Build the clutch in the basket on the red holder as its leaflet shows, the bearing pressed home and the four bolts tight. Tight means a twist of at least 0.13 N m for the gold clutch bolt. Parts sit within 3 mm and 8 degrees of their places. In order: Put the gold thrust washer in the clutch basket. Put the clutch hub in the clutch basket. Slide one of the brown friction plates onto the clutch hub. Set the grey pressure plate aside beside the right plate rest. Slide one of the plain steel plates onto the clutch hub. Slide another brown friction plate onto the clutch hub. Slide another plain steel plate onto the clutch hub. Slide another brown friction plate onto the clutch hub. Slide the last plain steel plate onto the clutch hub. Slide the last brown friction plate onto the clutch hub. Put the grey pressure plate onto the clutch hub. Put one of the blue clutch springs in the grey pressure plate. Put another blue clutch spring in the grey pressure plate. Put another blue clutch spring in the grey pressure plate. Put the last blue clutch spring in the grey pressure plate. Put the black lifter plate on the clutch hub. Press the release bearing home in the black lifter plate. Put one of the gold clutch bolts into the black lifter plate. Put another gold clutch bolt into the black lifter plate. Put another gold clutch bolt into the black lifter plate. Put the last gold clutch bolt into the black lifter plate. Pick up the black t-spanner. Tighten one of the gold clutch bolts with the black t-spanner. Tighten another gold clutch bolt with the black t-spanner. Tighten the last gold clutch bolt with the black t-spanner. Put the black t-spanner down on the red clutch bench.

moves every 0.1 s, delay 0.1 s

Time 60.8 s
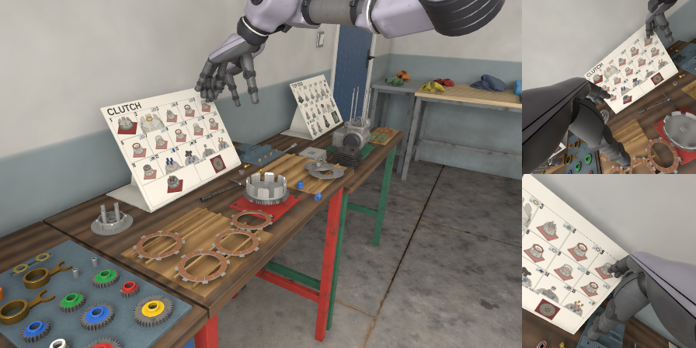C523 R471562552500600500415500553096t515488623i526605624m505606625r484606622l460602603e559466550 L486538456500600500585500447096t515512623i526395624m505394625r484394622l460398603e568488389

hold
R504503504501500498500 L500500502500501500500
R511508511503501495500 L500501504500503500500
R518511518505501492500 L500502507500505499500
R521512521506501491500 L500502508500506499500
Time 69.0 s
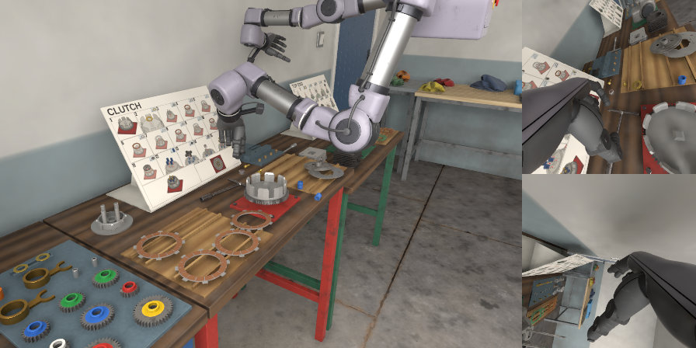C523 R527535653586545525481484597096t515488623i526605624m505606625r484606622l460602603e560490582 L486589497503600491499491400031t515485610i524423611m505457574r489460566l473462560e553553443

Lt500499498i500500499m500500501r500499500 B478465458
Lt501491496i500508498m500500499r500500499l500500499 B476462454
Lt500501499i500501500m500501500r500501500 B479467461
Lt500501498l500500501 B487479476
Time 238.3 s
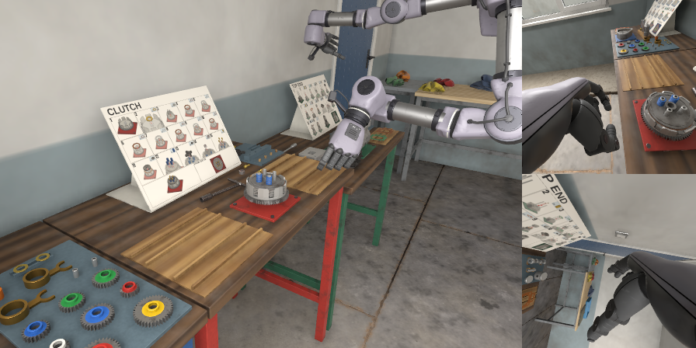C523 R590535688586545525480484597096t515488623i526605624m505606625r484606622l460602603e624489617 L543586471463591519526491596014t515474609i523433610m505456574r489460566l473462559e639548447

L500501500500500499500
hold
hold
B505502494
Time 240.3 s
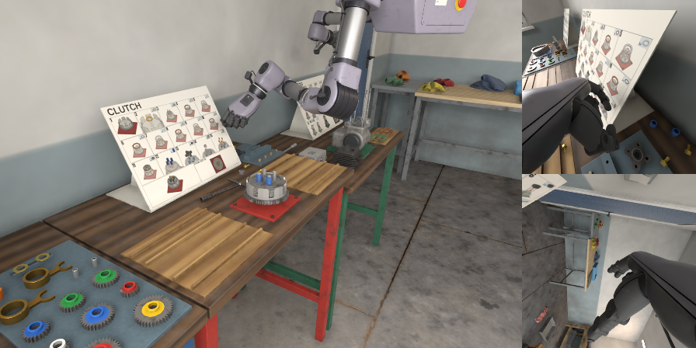C523 R615535735588545485525484595096t515488623i526605624m505606625r484606622l460602603e615489657 L478587561475591532565491576014t515474609i523433610m505456574r489460566l473462559e554548498

hold
hold
hold
L510498497499500499500
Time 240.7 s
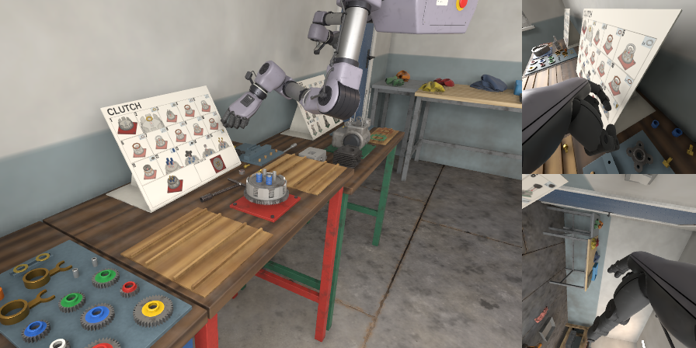C523 R615535735588545485525484595096t515488623i526605624m505606625r484606622l460602603e615489656 L478587560475591532565491576014t515474609i523433610m505456574r489460566l473462559e554548497

L519496496499500498500
L525500507506494499500
L522505522514488501500
L510514536517487503500
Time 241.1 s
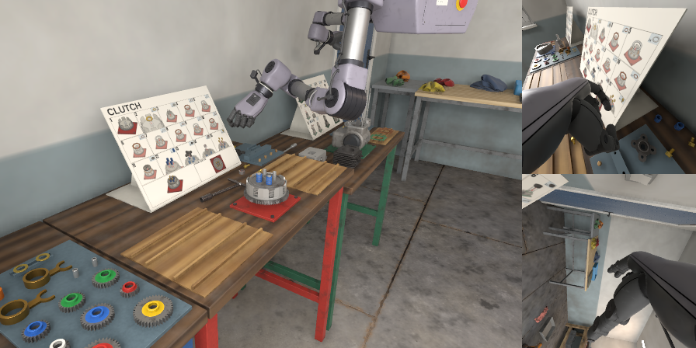C523 R615535735588545485525484595096t515488623i526605624m505606625r484606622l460602603e615489656 L485586560475591534562488577014t515474609i523433610m505456574r489460566l473462559e561549498

L495522543516488504500
L483527543511493503500
L476528540506498502500
L470528534499503501500
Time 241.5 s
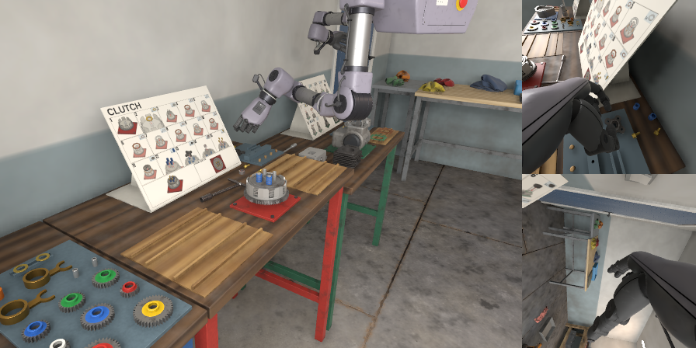C523 R615535735588545485525484595096t515488623i526605624m505606625r484606622l460602603e615489656 L484594578465581547550473582014t515474609i523433610m505456574r489460566l473462559e567554515

L465528529493507500500
L460524520488509499500
L457520511486510499500
L462514503486509498500
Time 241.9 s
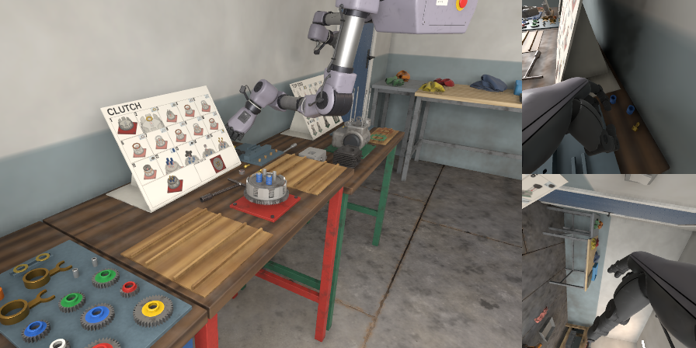C523 R615535735588545485525483595096t515488623i526605624m505606625r484606622l460602603e615489656 L470606590469584544556479580014t515474609i523433610m505456574r489460566l473462559e555555531

L473508498488507498500
L485504497493504499500
hold
hold
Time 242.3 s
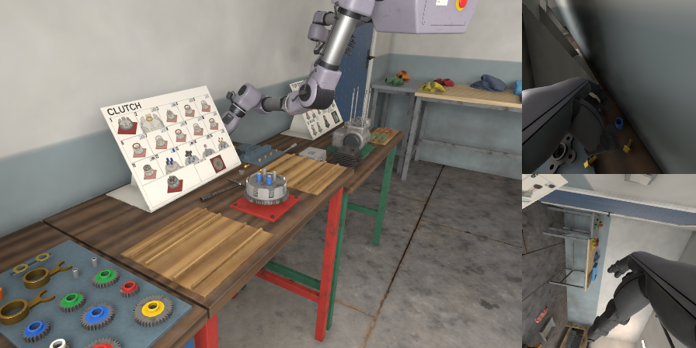C523 R615535735588545485525484595096t515488623i526605624m505606625r484606622l460602603e615489656 L458611591475591533564491576014t515474609i523433610m505456574r489460566l473462559e545552538

hold
L498505503497504498500
L496511507495508496500
L496512508496507497500
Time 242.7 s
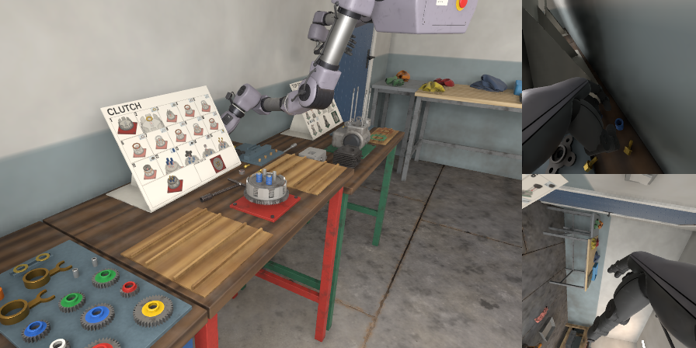C523 R615535735588545485525484595096t515488623i526605624m505606625r484606622l460602603e615489656 L458612591477592531566491575014t515474609i523433610m505456574r489460566l473462559e544552539

L497511505497504498500
L499508502
L499505501
L499502501
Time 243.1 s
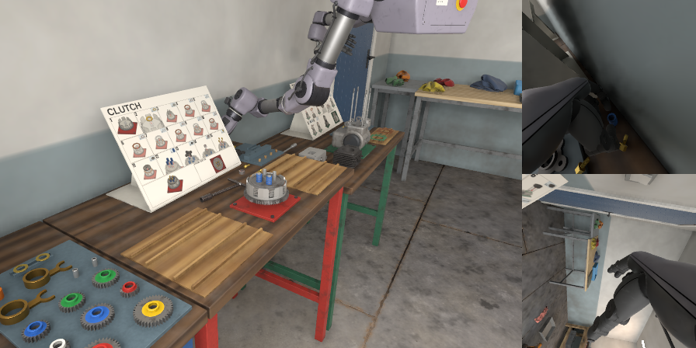C523 R615535735588545485525484595096t515488623i526605624m505606625r484606622l460602603e615489656 L457616593482594528571492570014t515474609i523433610m505456574r489460566l473462559e542551543

hold
hold
Lt500498500i500502500
Lt500495500i499505500
hold
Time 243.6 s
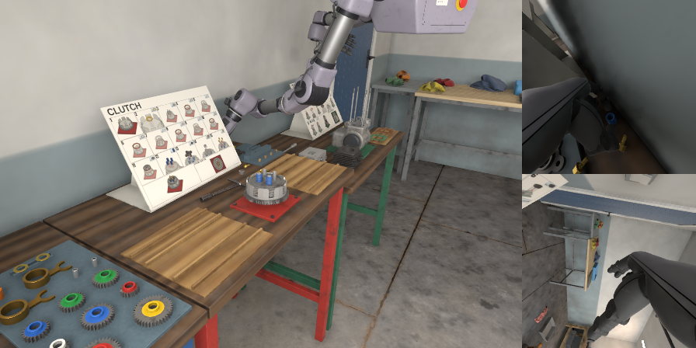C523 R615535735588545485525484595096t515488623i526605624m505606625r484606622l460602603e615489656 L457617593482594528571492570014t515473609i523434610m505456574r489460566l473462559e542550544

Li499505500
Lt500498500i499505500
Li499505500
Lt500500499i500501500
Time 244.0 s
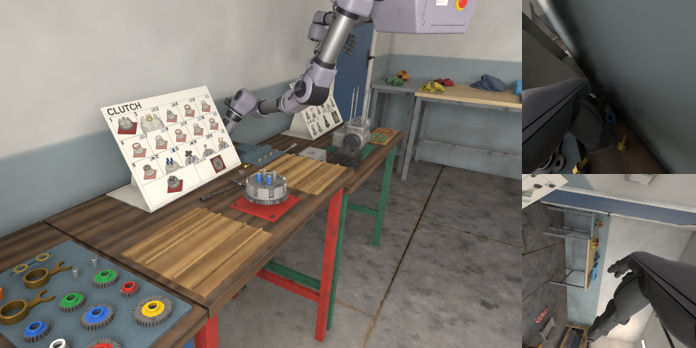C523 R615535735588545485525484595096t515488623i526605624m505606625r484606622l460602603e615489656 L457617593482594528571492570006t515469609i522440610m505456574r489460566l473462559e542550544

Lt501499499i500502498
Lt501496498i500505497m500500497r500500497l500500498
Lt501494497i500507496
Lm500500497r500500497l500500497
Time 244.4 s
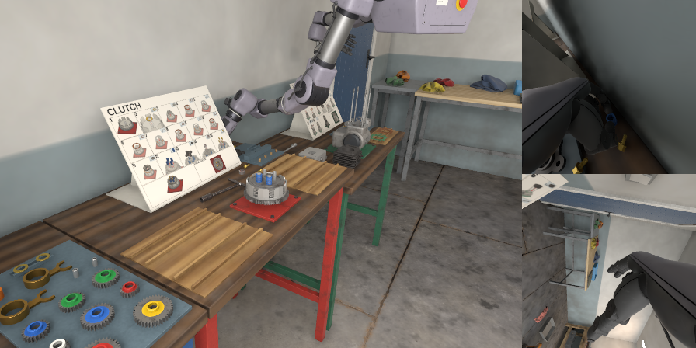C523 R615535735588545485525484595096t515488623i526605624m505606625r484606622l460602603e615489656 L457617593482594528571492570005t516469608i522442609m505456573r489460565l473462559e542550544

Lt501492497i499507497m500500497r500500497
Lm500500497l500500498
Li499508496m500500497r500500497l500500498
Lt502491497m500500497r500499497l500500498
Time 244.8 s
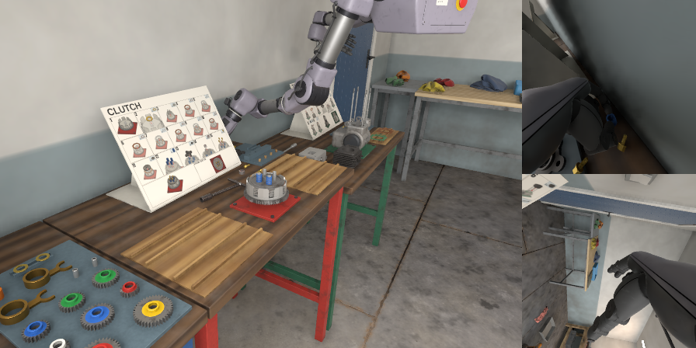C523 R615535735588545485525484595096t515488623i526605624m505606625r484606622l460602603e615489656 L457617593482594528571492570004t515468608i522443610m505456569r489460561l473462556e542550544

Li499509496m500500497l500499498
L500496500m500500497r500499498l500499498
L500491500m500500497r500499498l500499498
L500483500
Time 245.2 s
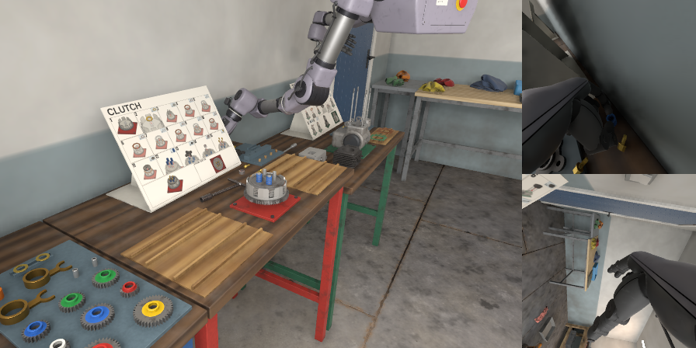C523 R615535735588545485525484595096t515488623i526605624m505606625r484606622l460602603e615489656 L457616593482594528571492570004t515468608i522443610m505456565r488459558l473461553e542550543

L500476500
L501470500m500499499r500499499l500499499
L505469497
L519479488
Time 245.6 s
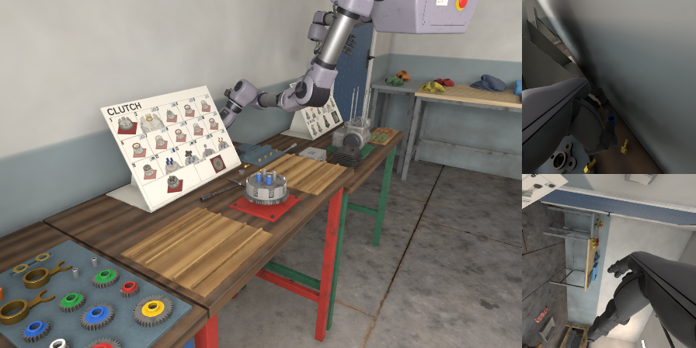C523 R615535735588545485525484595096t515488623i526605624m505606625r484606622l460602603e615489656 L457606593482594529571492570004t515468608i522443610m505456563r488458556l472461552e542551541

L534490478
L543498473500500500500
L543499473
L541499474
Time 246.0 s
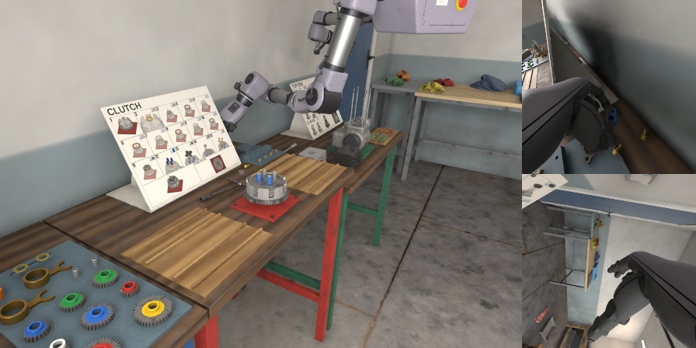C523 R615535735588545485525484595096t515488623i526605624m505606625r484606622l460602603e615490656 L469600585482594529571492570004t515468608i522443610m505455562r488457556l472460551e552554529

L538500476
L531500481
L522500486
L510500493
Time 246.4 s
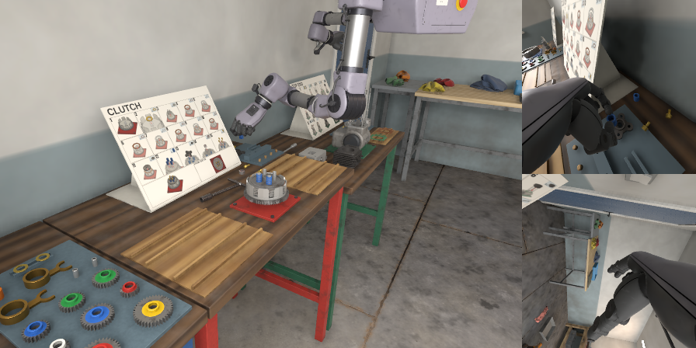C523 R615535735588545485525484595096t515488623i526605624m505606625r484606622l460602603e615489656 L485600575482594529571492570004t515468608i522443610m505455562r488457556l472460551e566555517

L503500498
hold
hold
B499500501
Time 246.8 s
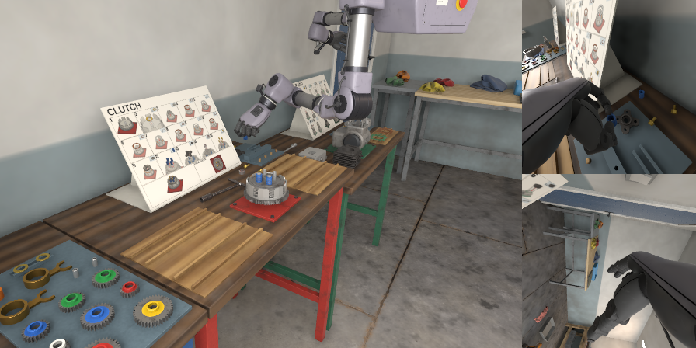C523 R615535735588545485525484595096t515488623i526605624m505606625r484606622l460602603e615489656 L488600573482594529571492570004t515468608i522443610m505455562r488457556l472460551e568555515

B493498508
B482495522
B470492538
B459489551
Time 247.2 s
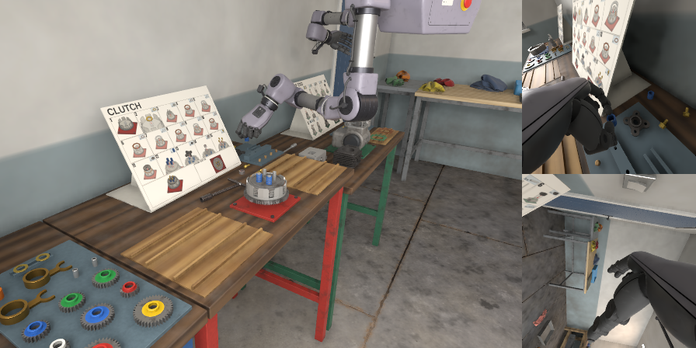C523 R611535731589545489521483596096t515488623i526605624m505606625r484606622l460602603e614489654 L491599565481594528568492573004t515468608i522443610m505455562r488457556l472460551e572555512

B451486562
B446484568
B444483571
B445483569
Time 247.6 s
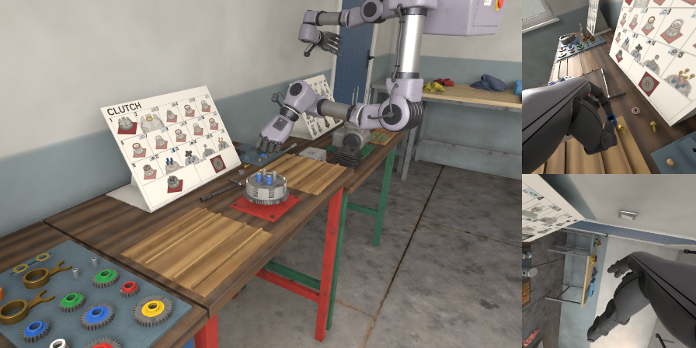C523 R594535711589545505502484599096t515488623i526605624m505606625r484606622l460602603e612490637 L508600525476594524553492585004t515468608i522443610m505455562r488457556l472460551e595555490

B449485564
B456487556
B465490544
B477494530
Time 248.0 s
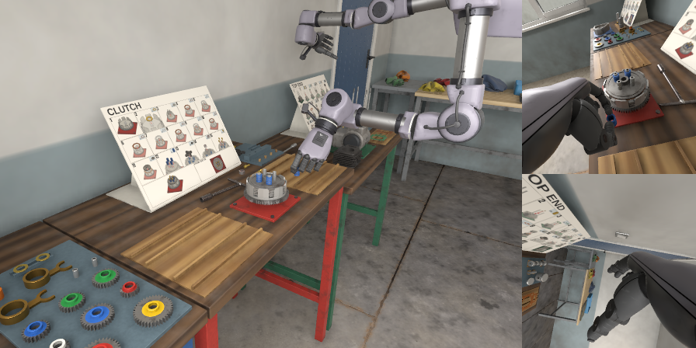C523 R582536689587545522484484597096t515488623i526605624m505606625r484606622l460602603e613490619 L532600490472594519536492593004t515468608i522443610m505455562r488457556l472460551e625554471

B489497514
hold
hold
hold
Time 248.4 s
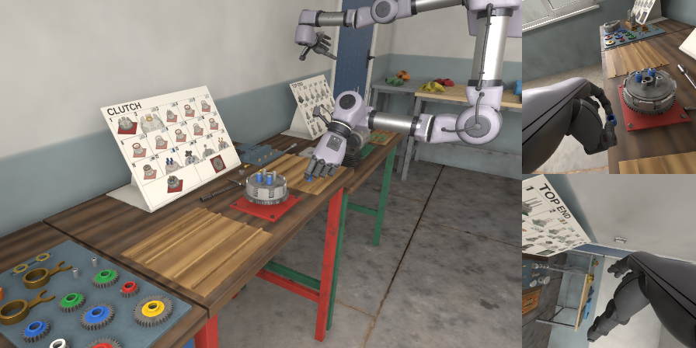C523 R580535685586545525480483597096t515488623i526605624m505606625r484606622l460602603e614490614 L537600484471594518533492594004t514468608i522443610m505455562r488457556l472460551e635555467

hold
hold
hold
L491494499500497500500
